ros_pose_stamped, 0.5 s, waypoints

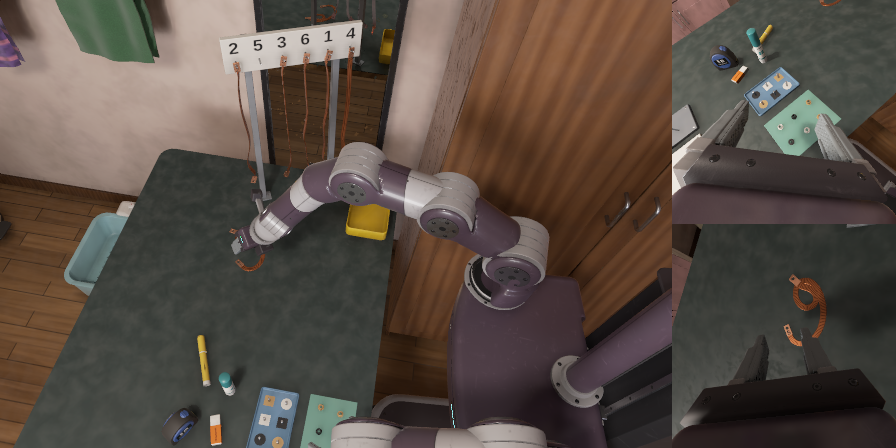R 614 -344 104, 44 -21 -87, -77 -59 -25, 46. L 351 95 132, 64 -43 -64, -73 -61 -32, 94. Camera 377 301 1181, 1 -56 -83, -100 -9 4
right_pose: {position: {x: 0.6141, y: -0.3436, z: 0.1041}, orientation: {x: -0.855, y: 0.453, z: -0.251, w: 0.012}}
right_gripper: {position: 0.0463}
left_pose: {position: {x: 0.3514, y: 0.0947, z: 0.1323}, orientation: {x: 0.790, y: -0.442, z: 0.424, w: 0.037}}
left_gripper: {position: 0.0940}

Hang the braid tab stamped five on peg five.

right_pose: {position: {x: 0.6271, y: -0.3361, z: 0.0575}, orientation: {x: -0.880, y: 0.322, z: -0.325, w: -0.124}}
left_pose: {position: {x: 0.3513, y: 0.0950, z: 0.1322}, orientation: {x: 0.790, y: -0.442, z: 0.424, w: 0.038}}
